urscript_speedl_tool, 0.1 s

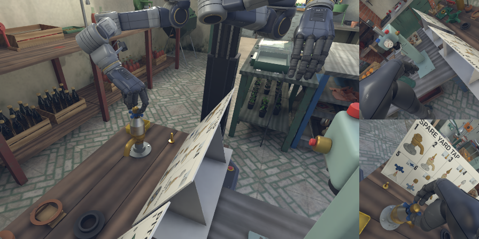R -135 352 585, 0 100 0, 93 0 -38, 27, tips 15 25 124, 23 68 126, 6 66 125, -10 41 59, -22 41 52. L 307 172 521, 0 100 0, 41 0 91, 96, tips 15 12 123, 21 -106 124, 4 -106 125, -13 -107 122, -28 -104 102. Base. Camera 546, 2 56 83, 100 -4 0

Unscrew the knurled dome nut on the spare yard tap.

speedl(in_tool([0.004, 0.002, 0.002, -0.01, -0.01, 1.71]), a=5) # right
rq_move(180) # right
set_thumb([0.000, 0.000, 0.000]) # right
set_index([0.000, 0.000, 0.000]) # right
set_middle([0.000, 0.000, 0.000]) # right
set_ring([0.000, 0.000, 0.000]) # right
set_little([0.011, -0.010, 0.034]) # right
speedl(in_tool([0.000, 0.000, 0.000, 0.00, 0.00, 0.00]), a=5) # left
rq_move(0) # left
set_thumb([0.000, 0.000, 0.000]) # left
set_index([0.000, 0.000, 0.000]) # left
set_middle([0.000, 0.000, 0.000]) # left
set_ring([0.000, 0.000, 0.000]) # left
set_little([0.000, 0.000, 0.000]) # left
set_base([0.000, 0.000, 0.00])
